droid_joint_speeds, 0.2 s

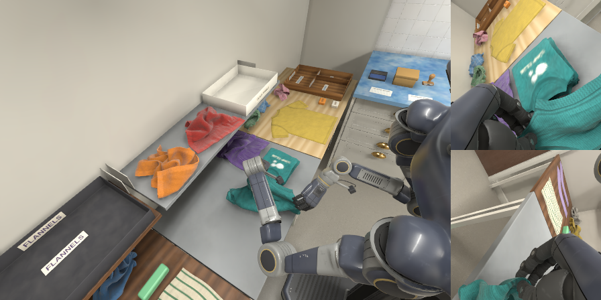R joints -2 -26 -5 126 34 -72 -98, 310 -69 105, 50 1 -87, -3 100 0, 0, tips 15 47 121, 22 59 125, 4 59 124, -13 55 122, -27 56 109. L joints 6 48 -52 74 56 -71 -47, 512 -78 154, 18 1 -98, -4 100 0, 0, tips 17 -43 122, 22 -58 125, 4 -56 125, -13 -52 122, -28 -54 109. Torso joints 661. Base. Camera 250 497 978, 43 -56 -71, -84 -54 -8

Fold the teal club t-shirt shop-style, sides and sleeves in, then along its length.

[-0.07, 0.35, -0.23, 0.31, -0.32, -0.35, 0.61, 1.00, 0.000, 0.000, 0.000, 0.000, 0.000, 0.000, 0.000, 0.000, 0.000, 0.000, 0.000, 0.000, 0.000, 0.000, 0.000, 0.19, 0.04, 0.01, 0.33, -0.13, -0.10, -0.01, 1.00, 0.000, 0.000, 0.000, 0.000, 0.000, 0.000, 0.000, 0.000, 0.000, 0.000, 0.000, 0.000, 0.000, 0.000, 0.000, -0.001, 0.000, 0.000, 0.00]
